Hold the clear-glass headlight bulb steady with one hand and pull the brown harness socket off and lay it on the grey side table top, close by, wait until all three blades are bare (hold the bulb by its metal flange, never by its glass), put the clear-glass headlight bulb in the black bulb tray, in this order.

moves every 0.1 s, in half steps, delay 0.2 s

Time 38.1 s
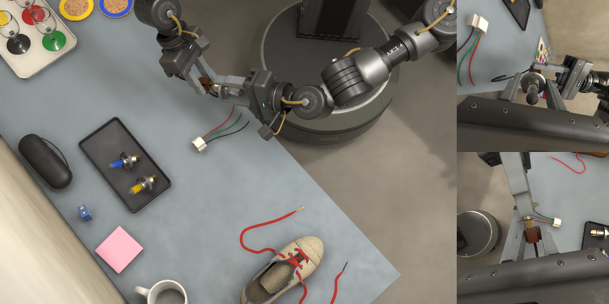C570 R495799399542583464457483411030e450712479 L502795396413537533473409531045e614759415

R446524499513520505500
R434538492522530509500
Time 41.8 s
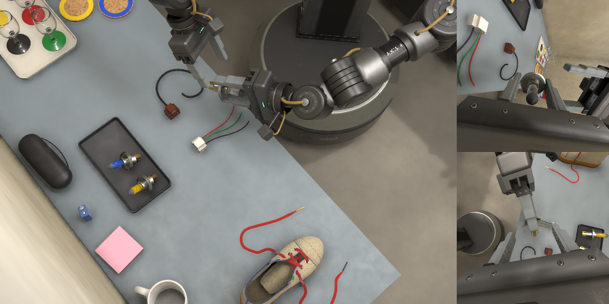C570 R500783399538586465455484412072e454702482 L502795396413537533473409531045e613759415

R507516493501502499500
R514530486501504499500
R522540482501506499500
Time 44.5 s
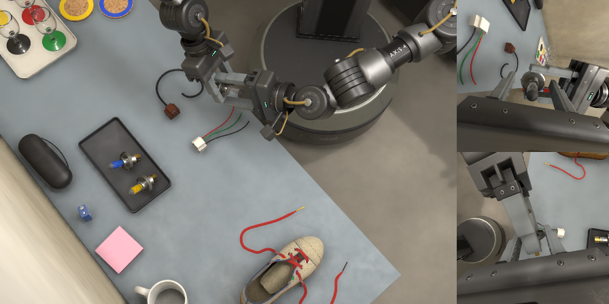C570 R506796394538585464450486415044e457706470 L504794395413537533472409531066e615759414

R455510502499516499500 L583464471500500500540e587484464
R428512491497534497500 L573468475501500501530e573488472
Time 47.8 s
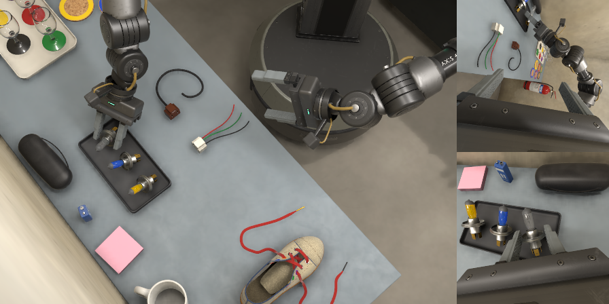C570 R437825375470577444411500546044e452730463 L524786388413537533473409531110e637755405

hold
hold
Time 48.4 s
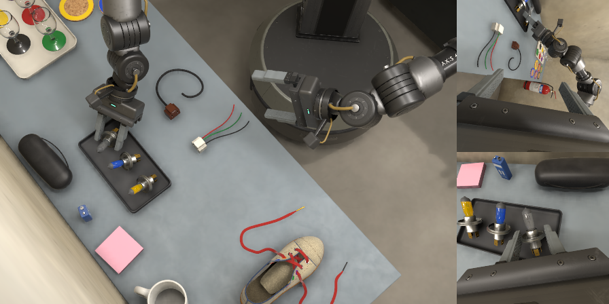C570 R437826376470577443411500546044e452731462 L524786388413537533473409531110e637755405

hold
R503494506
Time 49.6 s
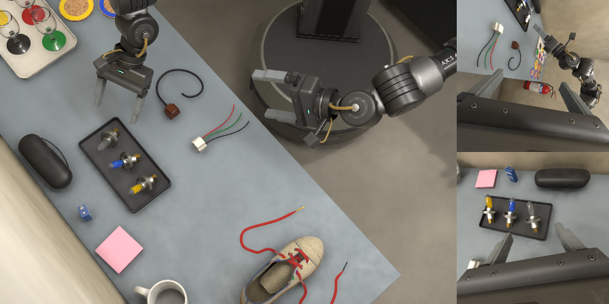C570 R444809388471577443411500546090e447723478 L524786388413537533473409531110e637755405

hold
hold
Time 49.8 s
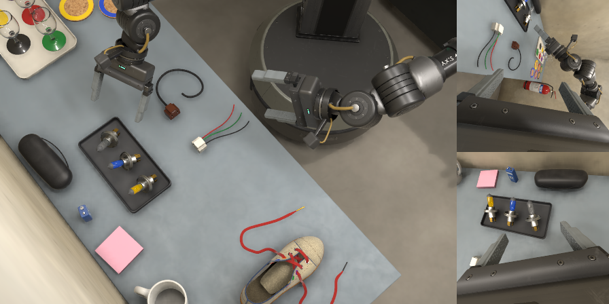C570 R444808389470577443411500546110e446722479 L524786388413537533473409531110e637755405

hold
hold
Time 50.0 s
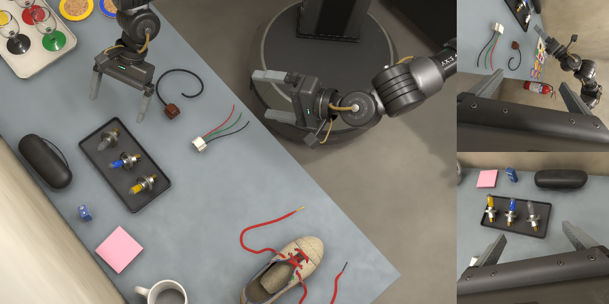C570 R444808389470577443411500546110e446722479 L524786388413537533473409531110e637755405

hold
hold
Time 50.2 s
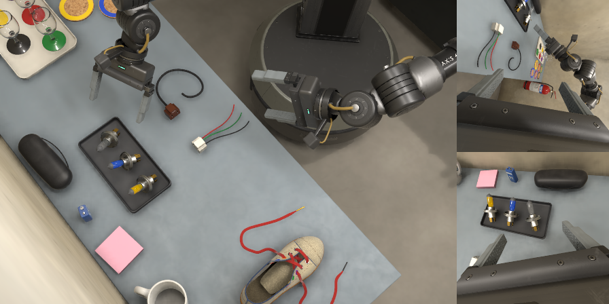C570 R444808389470577443411500546110e446722479 L524786388413537533473409531110e637755405

hold
hold
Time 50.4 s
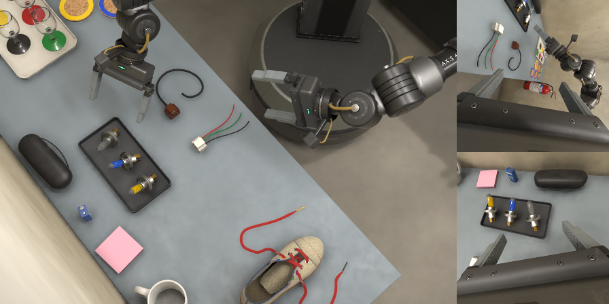C570 R444808389470577443411500546110e446722479 L524786388413537533473409531110e637755405

hold
hold
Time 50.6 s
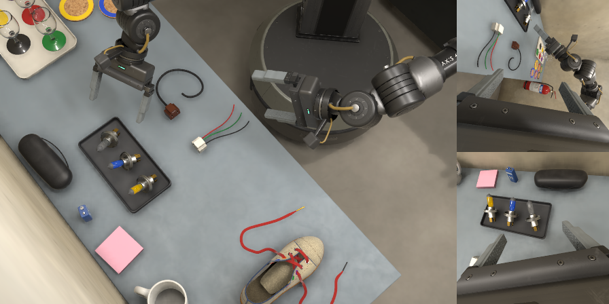C570 R444808389470577443411500546110e446722479 L524786388413537533473409531110e637755405

hold
hold
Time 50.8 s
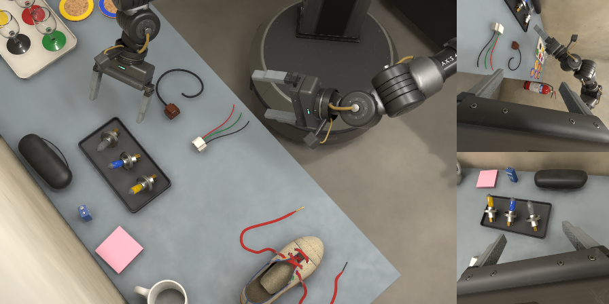C570 R444808389470577443411500546110e446722479 L524786388413537533473409531110e637755405

hold
hold
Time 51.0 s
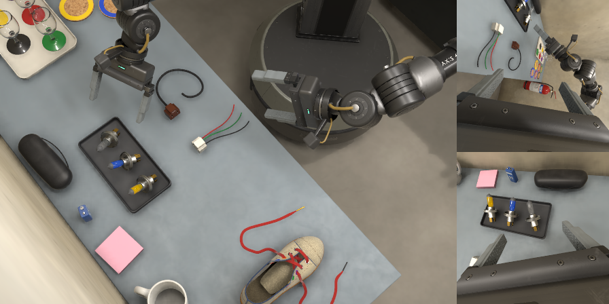C570 R444808389470577443411500546110e446722479 L524786388413537533473409531110e637755405

hold
hold
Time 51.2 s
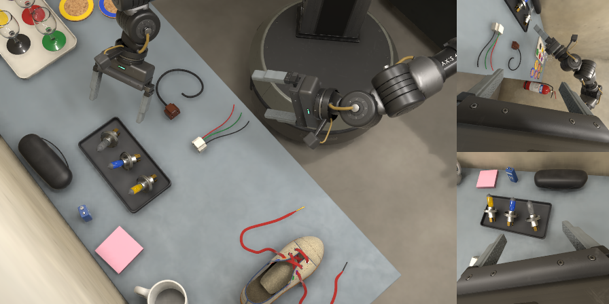C570 R444808389470577443411500546110e446722479 L524786388413537533473409531110e637755405

hold
hold
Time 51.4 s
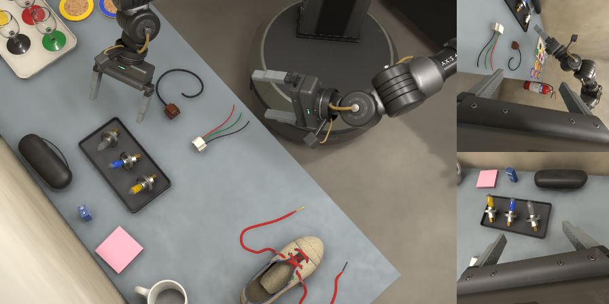C570 R444808389470577443411500546110e446722479 L524786388413537533473409531110e637755405

done
